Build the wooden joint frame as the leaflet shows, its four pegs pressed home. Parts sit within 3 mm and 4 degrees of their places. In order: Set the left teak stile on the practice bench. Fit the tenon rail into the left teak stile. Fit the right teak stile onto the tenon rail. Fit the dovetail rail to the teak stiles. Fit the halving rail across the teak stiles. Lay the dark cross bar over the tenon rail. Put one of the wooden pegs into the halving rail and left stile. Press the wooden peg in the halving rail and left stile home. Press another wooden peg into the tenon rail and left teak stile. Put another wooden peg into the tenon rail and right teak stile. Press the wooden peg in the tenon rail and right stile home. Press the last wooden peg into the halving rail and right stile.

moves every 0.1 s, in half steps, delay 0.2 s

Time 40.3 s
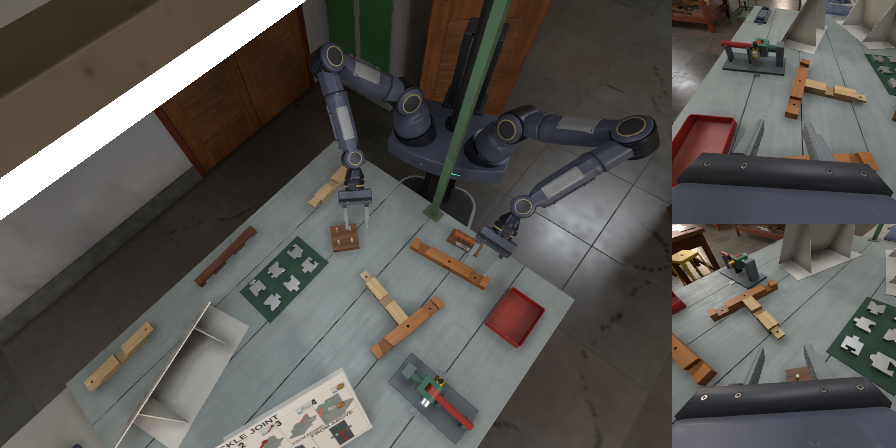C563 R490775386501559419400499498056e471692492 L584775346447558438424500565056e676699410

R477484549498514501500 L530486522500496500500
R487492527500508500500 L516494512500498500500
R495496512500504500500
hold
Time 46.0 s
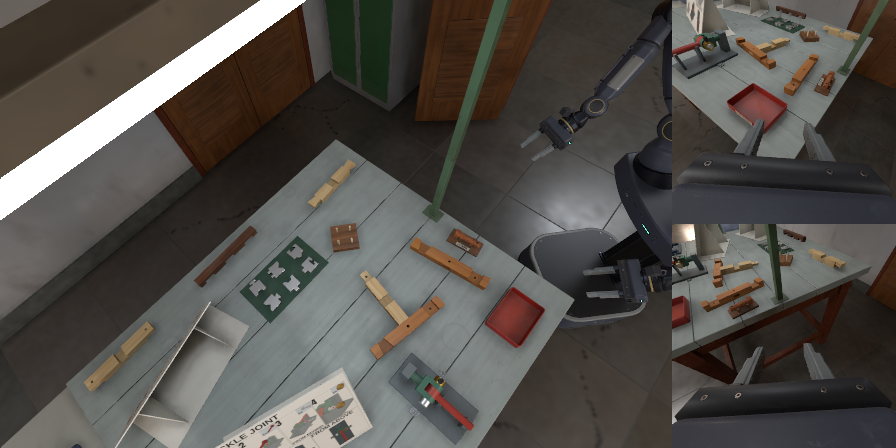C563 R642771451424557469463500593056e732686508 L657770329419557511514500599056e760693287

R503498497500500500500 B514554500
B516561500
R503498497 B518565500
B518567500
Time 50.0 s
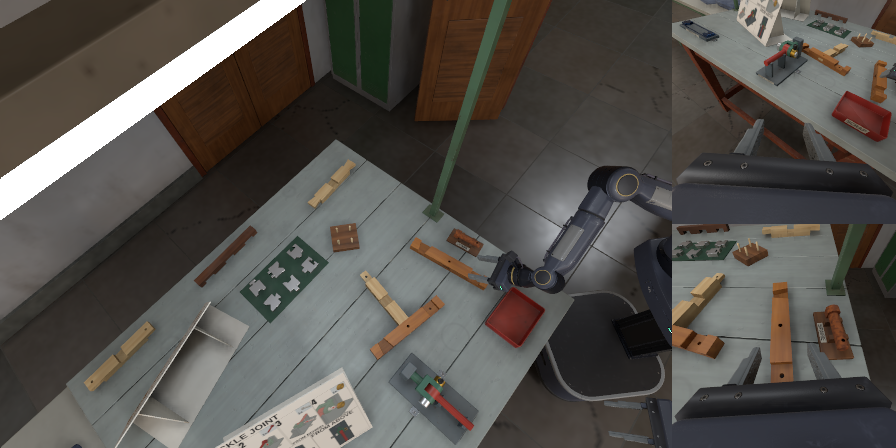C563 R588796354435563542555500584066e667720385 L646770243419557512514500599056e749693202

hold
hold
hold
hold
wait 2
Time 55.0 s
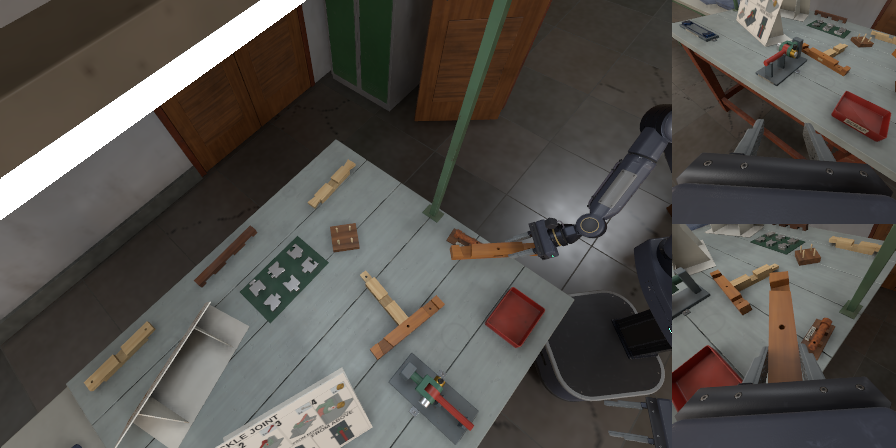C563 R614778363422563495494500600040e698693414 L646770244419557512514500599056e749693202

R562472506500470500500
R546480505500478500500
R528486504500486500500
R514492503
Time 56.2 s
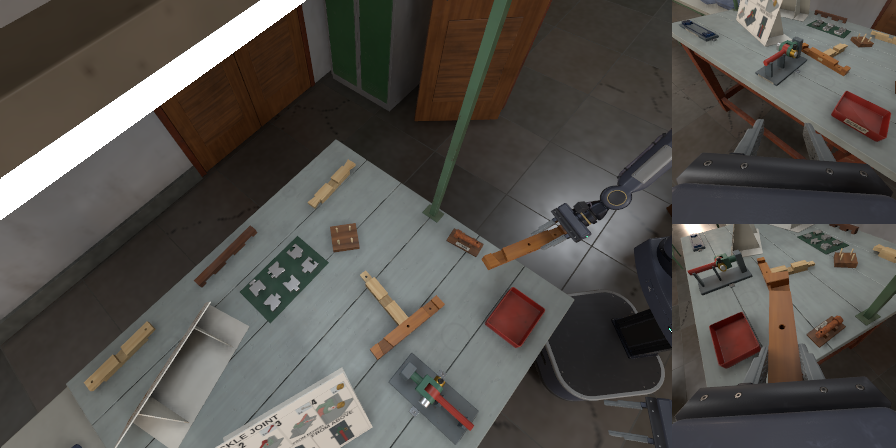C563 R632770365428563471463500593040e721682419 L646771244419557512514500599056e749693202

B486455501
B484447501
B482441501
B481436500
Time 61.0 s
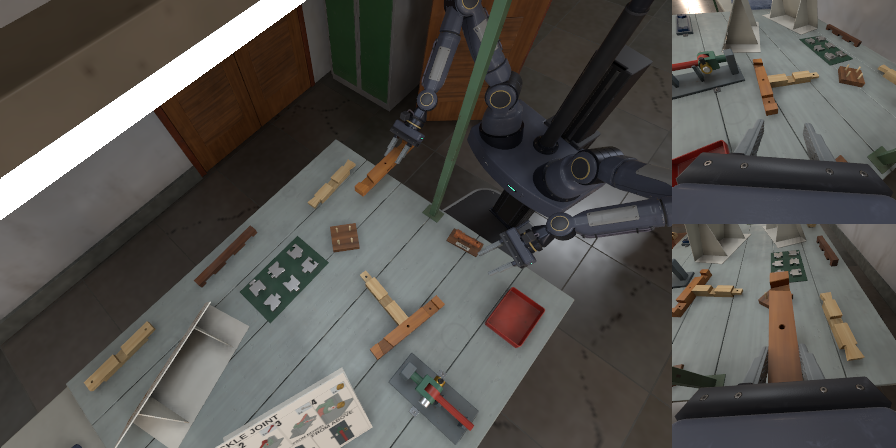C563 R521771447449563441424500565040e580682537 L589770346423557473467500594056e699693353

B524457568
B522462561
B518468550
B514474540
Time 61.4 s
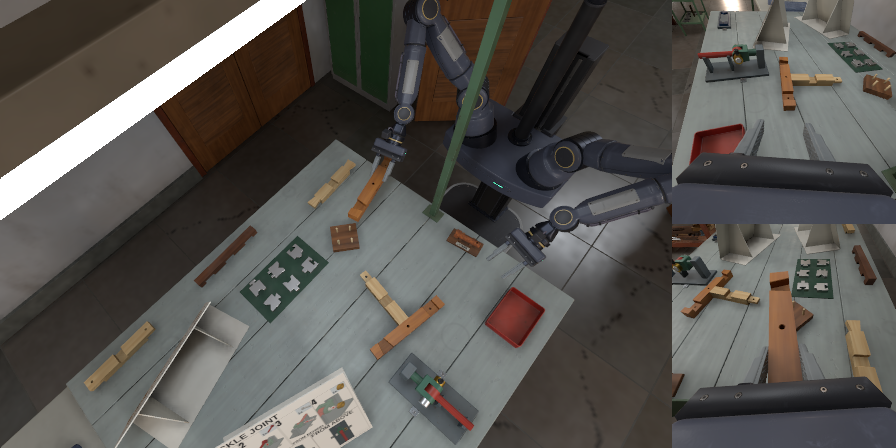C563 R509771428462563432413500548040e547682527 L596770343430557458448500586056e703693373

B509481530
B505490517
hold
hold
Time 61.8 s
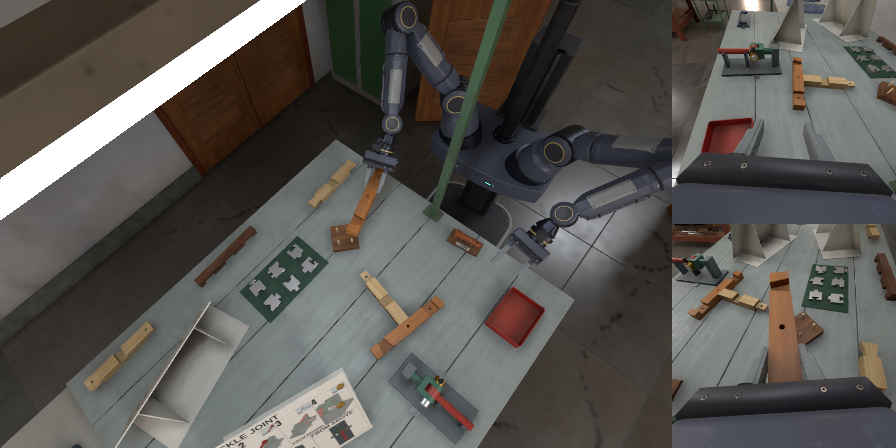C563 R504771417470563428408500539040e530682518 L600770342435557451440500580056e703693385

hold
hold
hold
R501498502
B500499498
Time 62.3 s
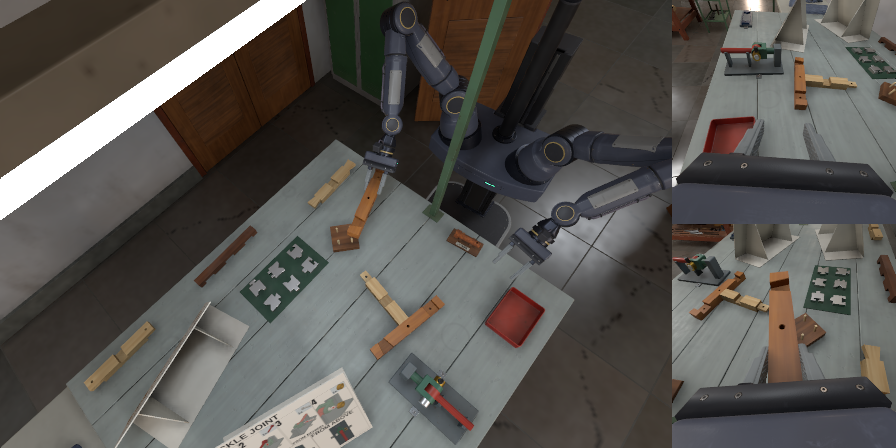C563 R504771416470563428408500538040e528682517 L601770341435557450439500579056e703693386

B500499496
hold
hold
hold
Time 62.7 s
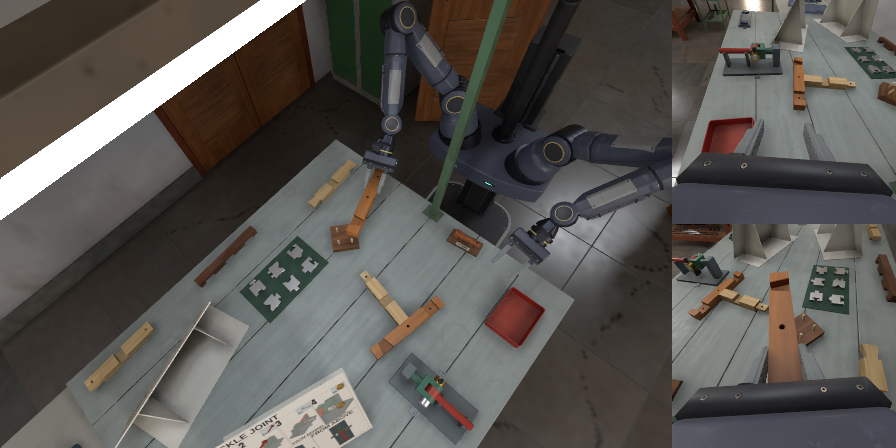C563 R504771417470563428408500539040e528682518 L600770342435557451440500580056e702693385

hold
R501498502 L500500500500500500503
R500502496498502501500 L492502498
R498508485498506501500 L481508493
R495516465500510500500 L462516484
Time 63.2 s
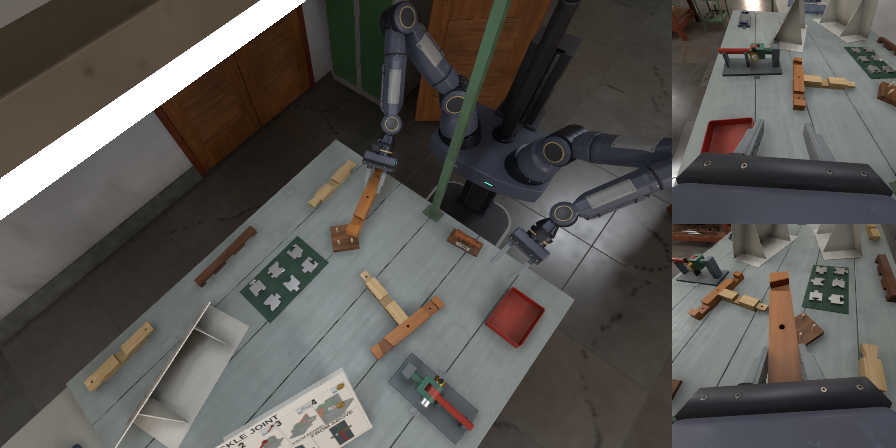C563 R504771417470563429408500539040e528682518 L600770342435557451440500580056e702693385

R493524450500514500500 L443526476501500497500
R490534435500520500500 L427534470
R488540427498524501500 L419538468501500497500
R489542422498524501500 L416540467503500498500
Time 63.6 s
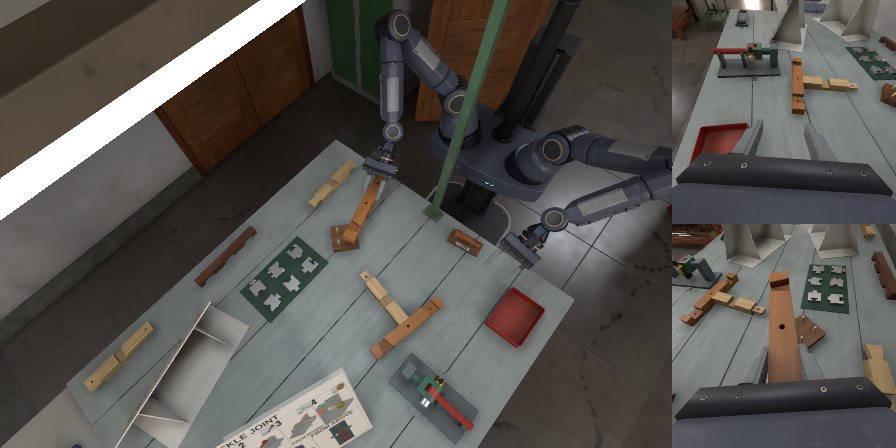C563 R502774410465563431411500545040e522686511 L592774338435558451440500580059e696698377

R490540424498524501500 L418538466
R490540424500524500500 L417538464501500497500
R489540422498524501500 L415538466501498497500
R488542423498524501500 L415538466501498497500
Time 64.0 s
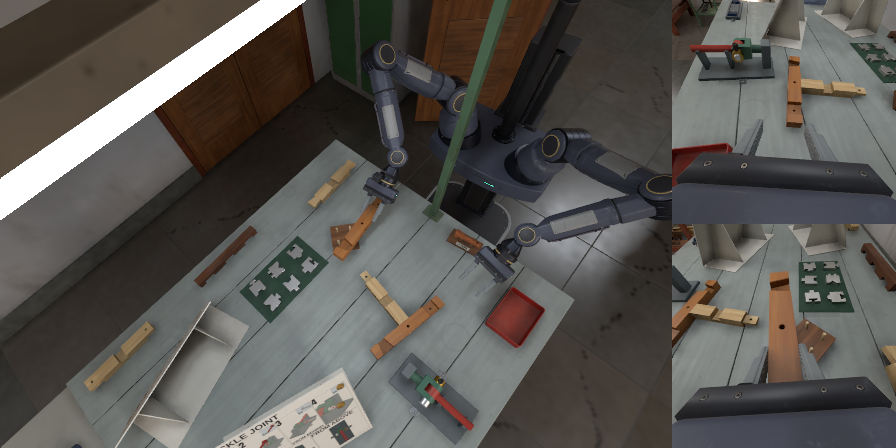C563 R500783395453563438420500560040e512699492 L575782331436560452440500580059e680708365

R490540426497524499500 L418538466502500499500
R491536433497522499500 L423534467502500499500
R493528443498518501500 L436528473502500499500
R495518461498512501500 L453518482
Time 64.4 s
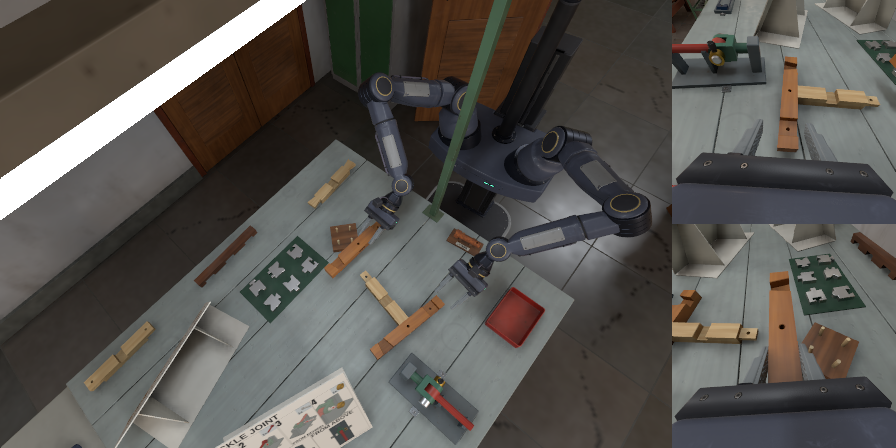C563 R497793378443563447432500573040e510712471 L557791324437562452440500580059e662716359

R498510478498508501500 L472510489
R499502491 L488502496
hold
hold
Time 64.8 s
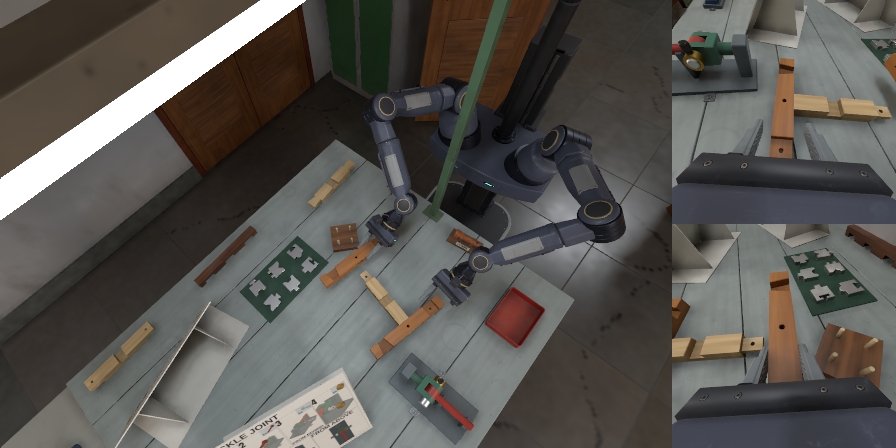C563 R495798369438563453439500580040e512719460 L546796319438563453440500580059e650721358

hold
hold
hold
R498496501
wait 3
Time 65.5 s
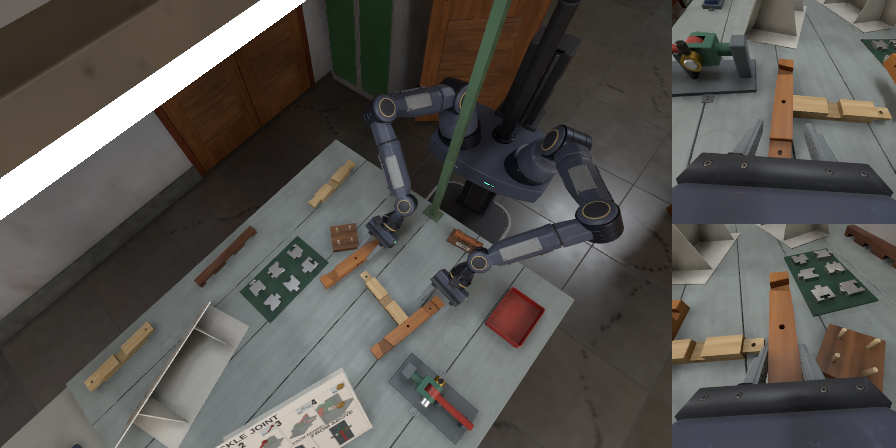C563 R495798369438563453440500580040e512719460 L546796319438562453440500580059e650721358

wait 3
R501506502 L495504496
R501516502 L488512489499500498500
R500528500 L477526481
R501534497 L468536475
R502538496 L472542477
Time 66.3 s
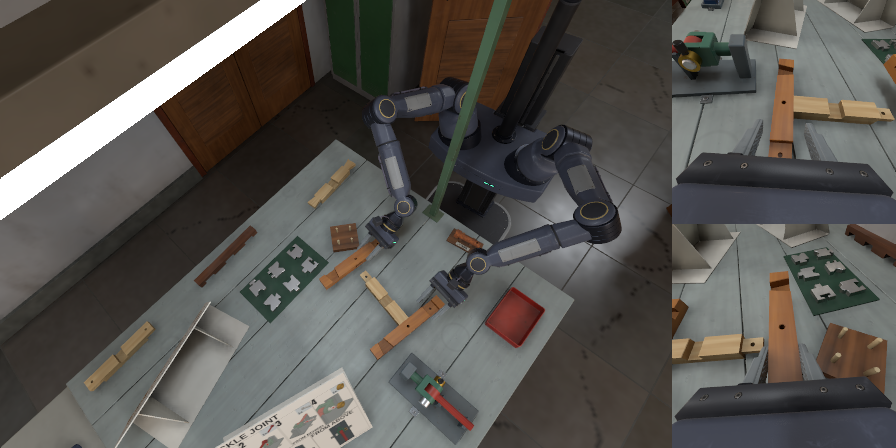C563 R495800369438563453439500580040e512720460 L544797318438563453440500580059e648722358

R506534494 L480544482
R509522492 L489534490500498500500
R511510491 L495524496
L498512501500500500500
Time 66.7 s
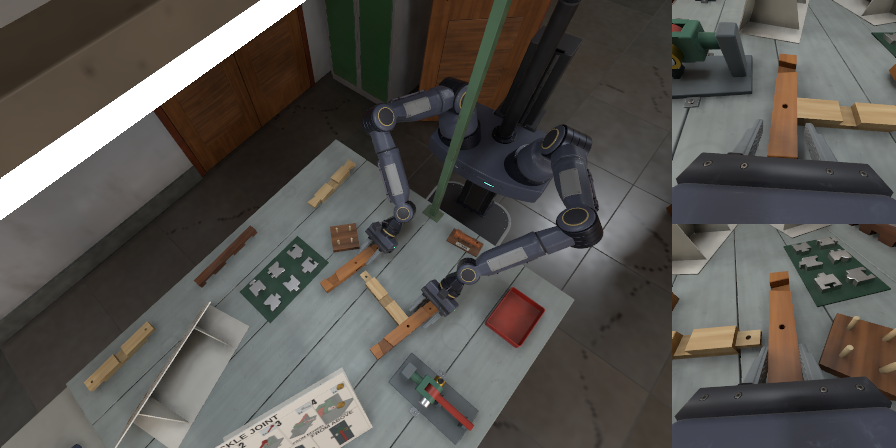C563 R495807367438563453440500580040e512726457 L538806313438563453440500580059e641730358

R503498498
L501498502
L501498502500500500460
L501498502500500500460
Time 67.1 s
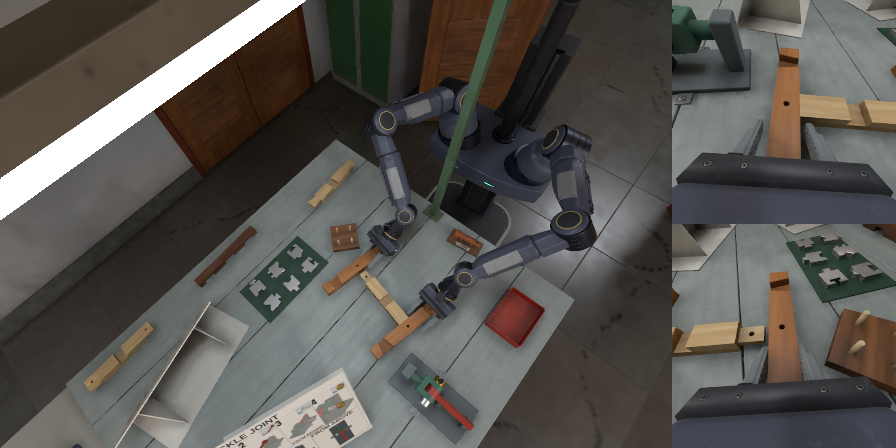C563 R497809366438563453440500580040e512728455 L537809312438563453439500579059e639733358

L502498503500500500460
L502498503500500500460
L501498502500500500460
L501498502500500500490
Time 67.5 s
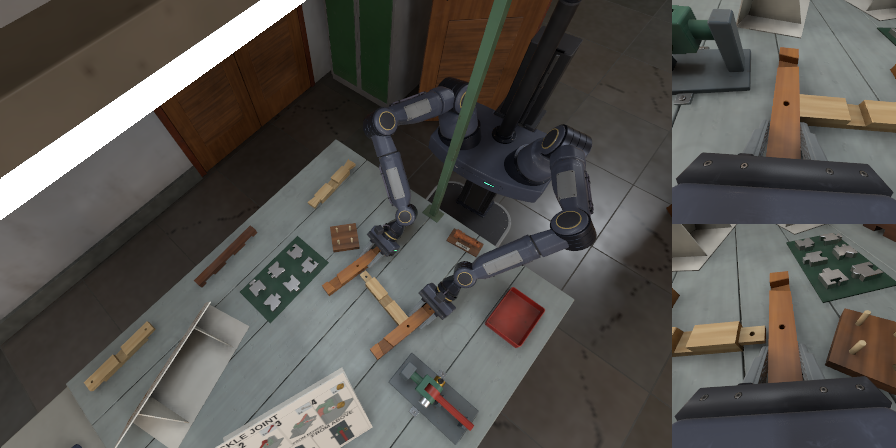C563 R497809366438563453440500580040e513728455 L537809312438563453439500580040e639733358

L501498502500500500490
L502498503500500500490
hold
hold
hold
L501498502
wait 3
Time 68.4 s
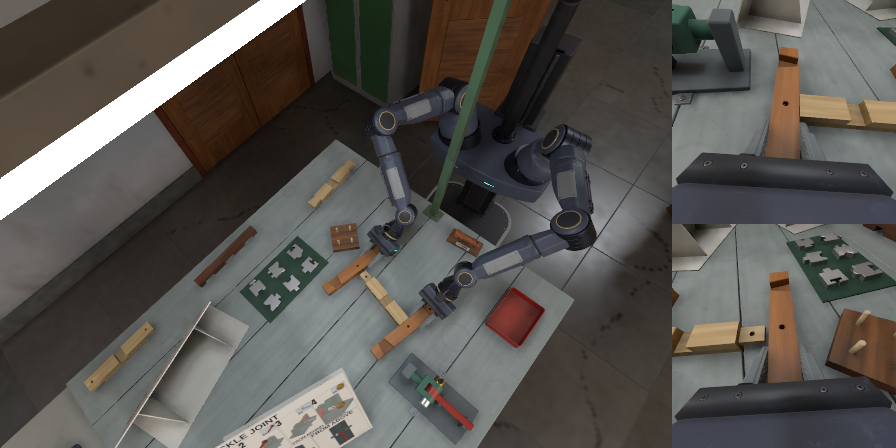C563 R497809366438563453440500580040e513728455 L538809312438563453439500580040e639732358

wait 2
R503498498501500502500
R508498495
hold
R504498500
hold
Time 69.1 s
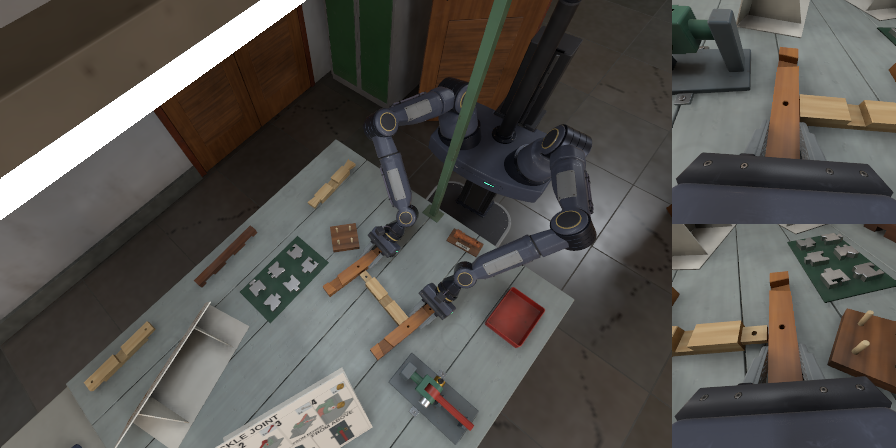C563 R497809365438563453439499580040e513728454 L537809312438563453439500580040e639732358

hold
R503498498
R505498497
R507498493
R507498493
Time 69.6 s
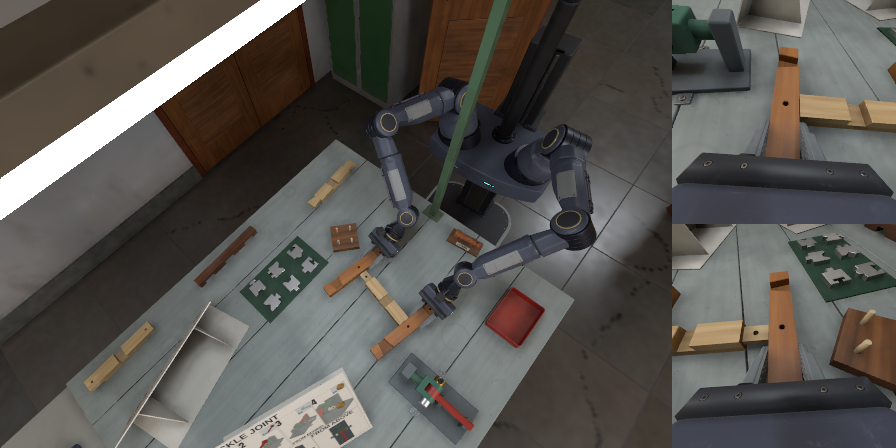C563 R498809364438563453440500580040e513728454 L537809312439563453439500580040e639732358

hold
hold
hold
R505498497
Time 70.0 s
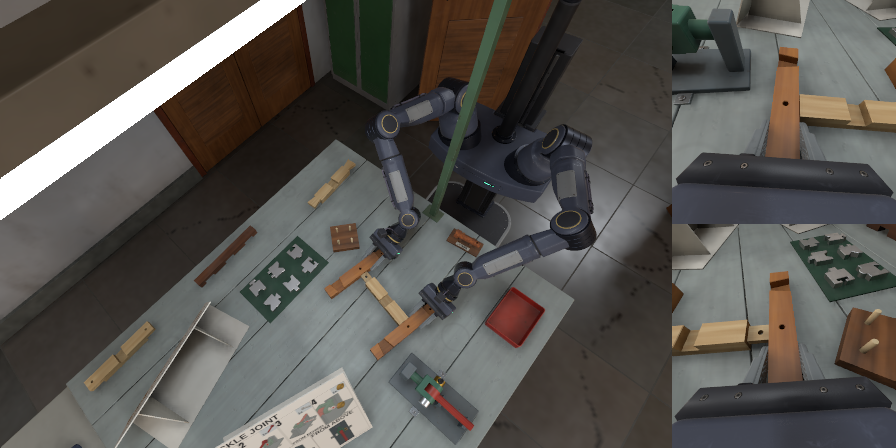C563 R499809363438563453440500580040e514729452 L537809312439563453439500580040e639732358

R510498489
R516498483
R517498482
R519498481
R517498482
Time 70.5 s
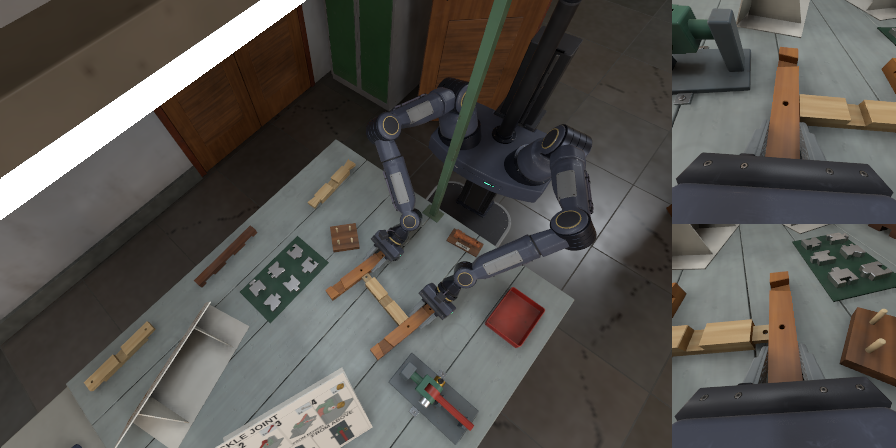C563 R500809361438563453440500580040e515729450 L537809312439563453439500580040e639732358

R514498484
R510498489
R507498496
hold
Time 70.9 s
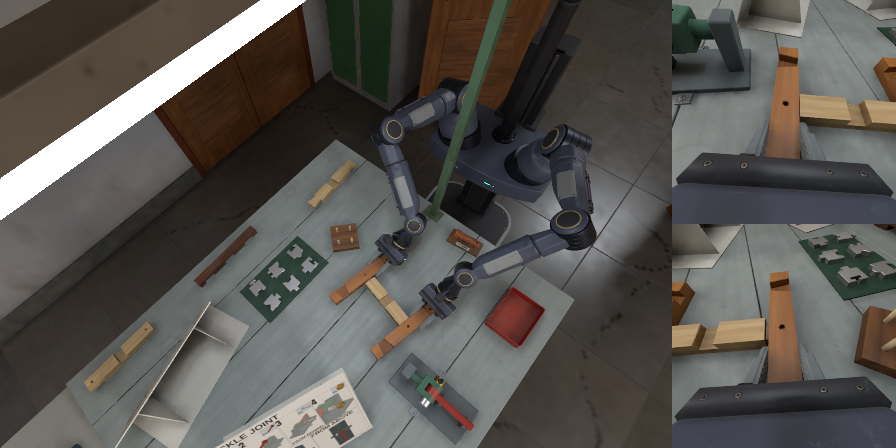C563 R503809357438563453440500580040e518730447 L538809312439563453439500580040e639732358

hold
hold
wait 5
R500498500500500500516 L501498502498500501516
hold
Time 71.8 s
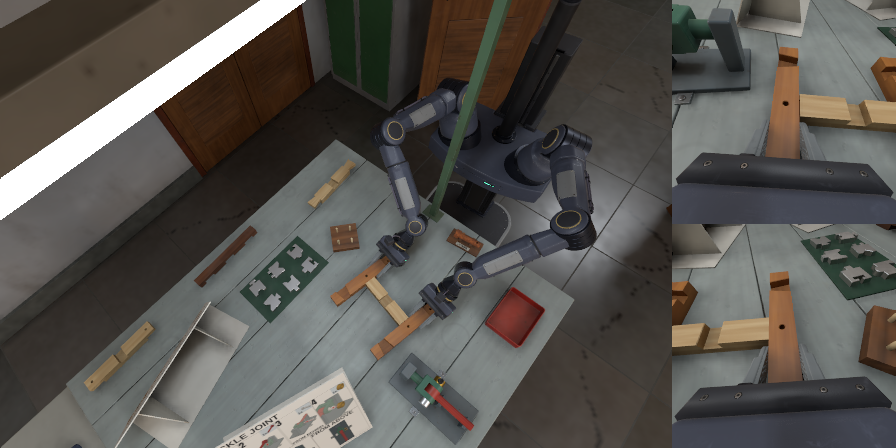C563 R504809356438563453440500580040e518731446 L538809312439563453439500580040e639732358

hold
hold
hold
hold
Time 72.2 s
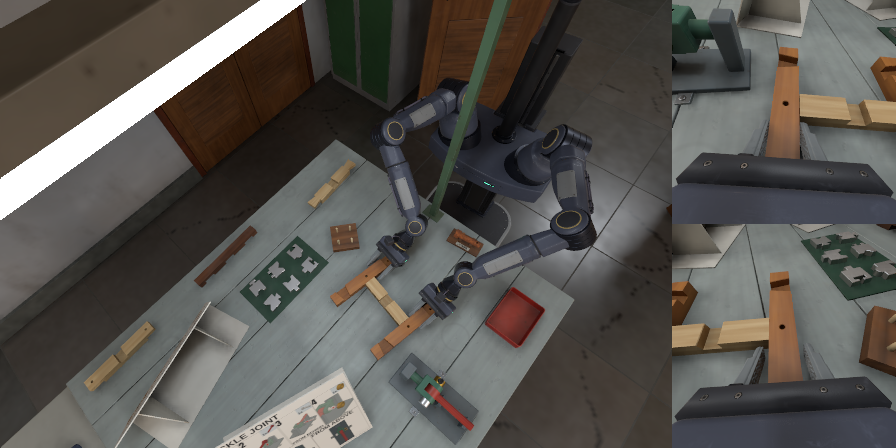C563 R504809356438563453439500580056e518731446 L538809312439563453439500580050e639732358

R502492503 L502492503500500500500
R503478505 L503484505
R512456511 L508464509
R522432520 L516444514e521460503
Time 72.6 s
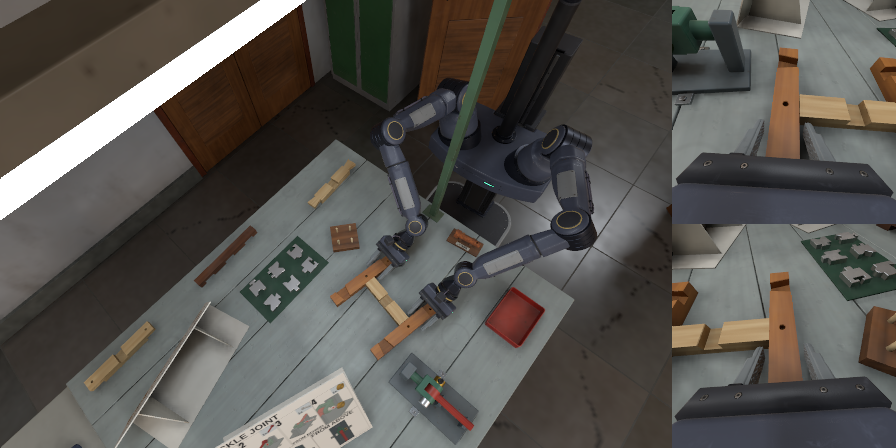C563 R504808356438563453440500580056e518730446 L538809312438563453439500580056e639732358

R517414532498496501500 L530430522
R499410548498490501500 L547428530
R472412557498484501500 L563436536498500501500
R451414554498482501500 L576450540
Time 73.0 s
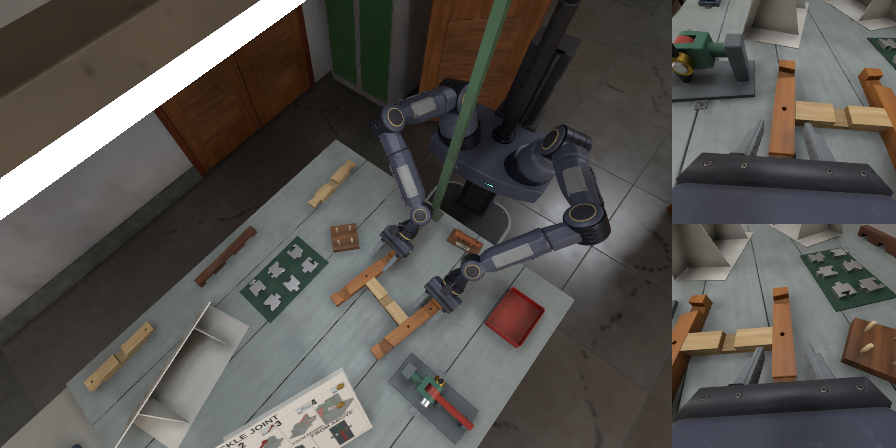C563 R507794361438562451438500578056e518721451 L542797315438563453439500580056e644724358

R441414549498482501500 L584460540499500503500
R440414547498482501500 L586464541499500503500
R448422556498482501500 L586466541498500504500
R456428570498478501500e504446606 L586464541
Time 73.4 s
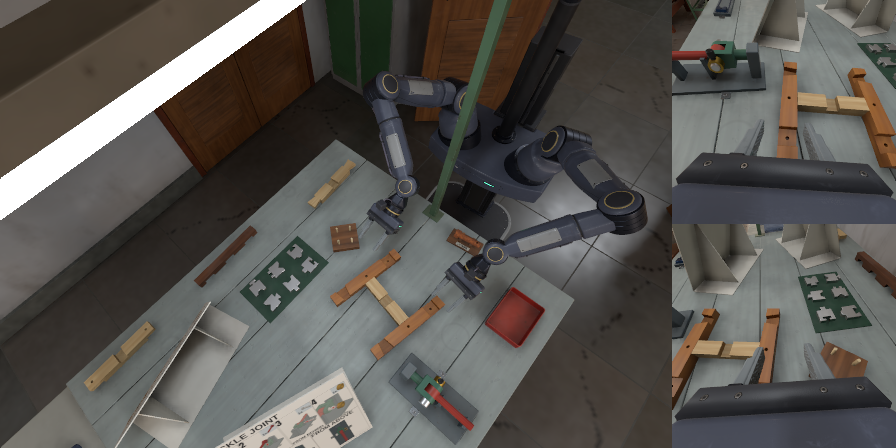C563 R497777371445561443429500570056e514706470 L558787323437562452439500580056e660713360

R476448586497476502500 L586464541499500503500
R503474599497476502500 L587464542499500503500
R531504603498478501500 L586466541499500503500
R545520604498478501500 L588464540498500504500
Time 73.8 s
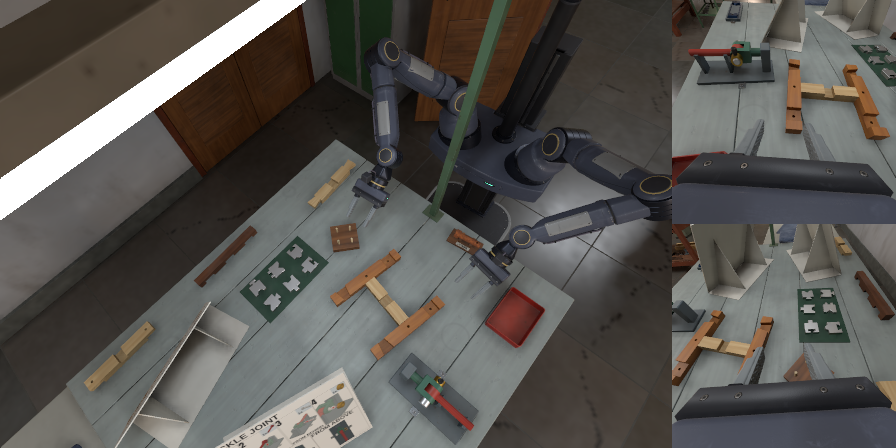C563 R490764386453559434419500558056e515694492 L575780331436560451439500579056e678705365

R547528595498480501500 L580466538
R545528592498482501500 L573470535
R535518575498486501500 L557476528498500501500
R521510553498490501500 L539482518
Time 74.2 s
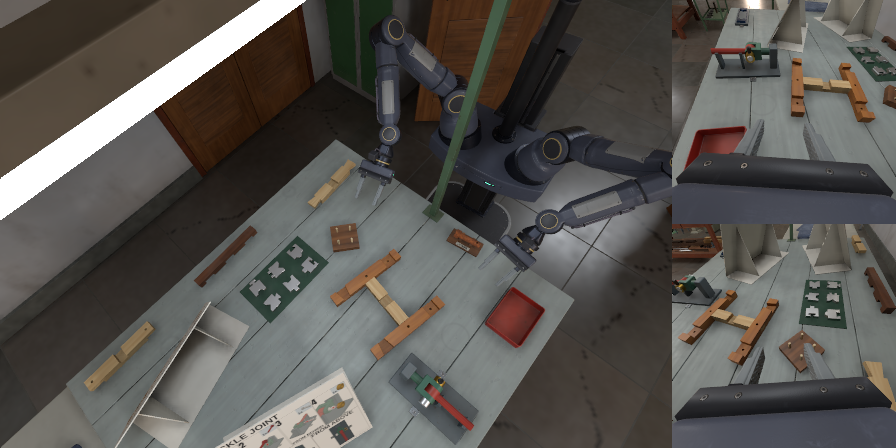C563 R499768407463558427411500545056e519689512 L593773339435558450439500579056e694697377

R511502529500492500500 L522490510
R503500512500496500500
R502498503
hold
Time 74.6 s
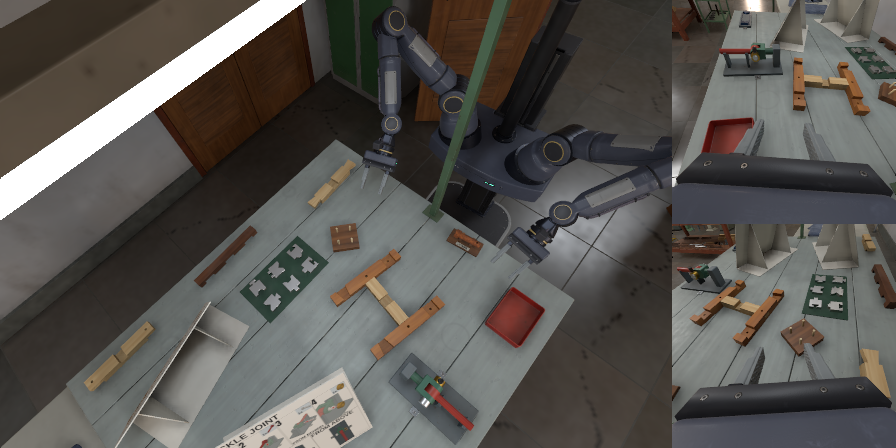C563 R503770416468558425408500539056e522690524 L600770342435557450439500579056e701692385

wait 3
L501500502
R499500503
hold
hold
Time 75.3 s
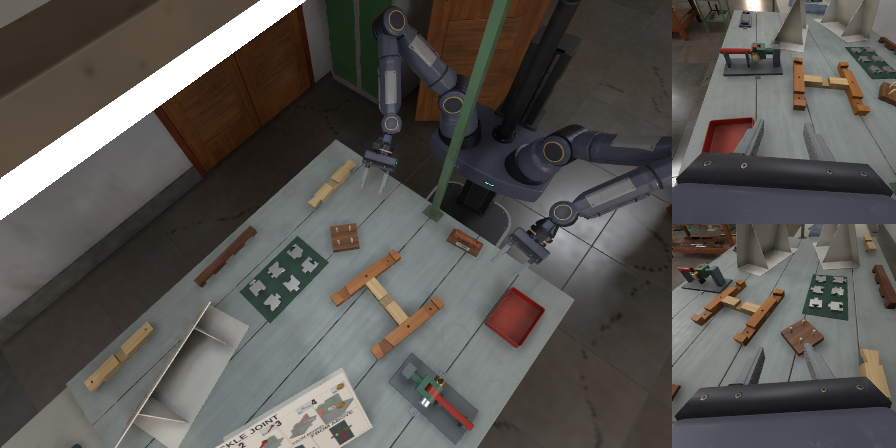C563 R503770416468557425408500539056e522690524 L600770342435557450439500579056e701692385

hold
B499499501
B496495505
B492489510
B487482516
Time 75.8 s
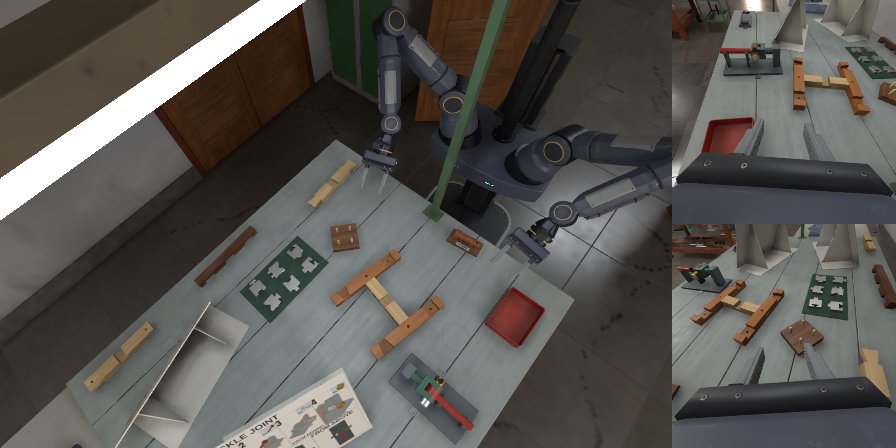C563 R503770417468557425408500539056e522691525 L600770342435557450439500579056e701692386

B483476521
B478470527
B475465532
B472460536
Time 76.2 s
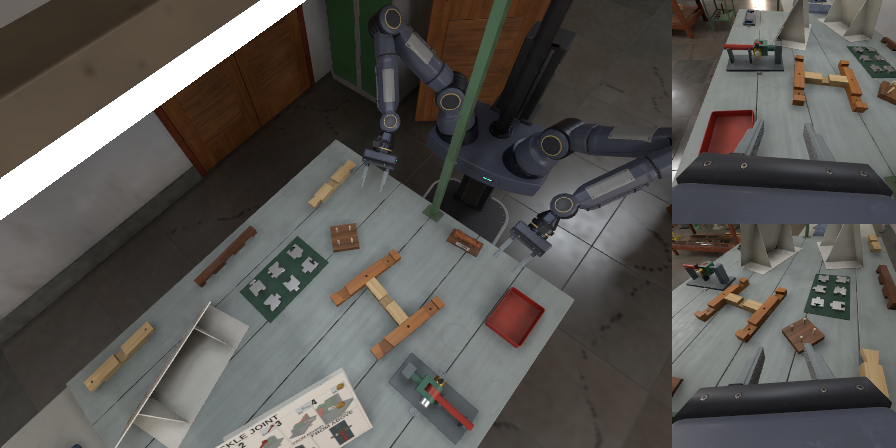C563 R504770419471557423406500535056e518691528 L604770348437557448436500577056e703692397

B468455541
B465450545
B463446548
B461442551
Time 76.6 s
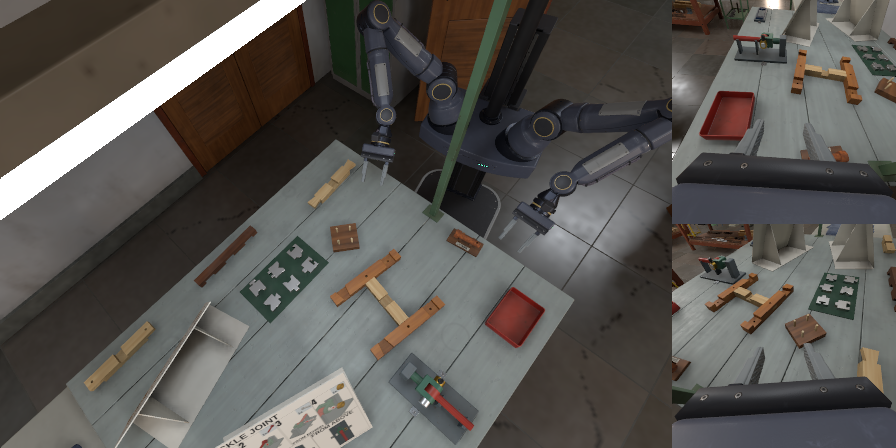C563 R505770425479557421403500525056e507691535 L611770365443558441428500570056e705692423

B459440554
B459440554
B457438555
B457438555
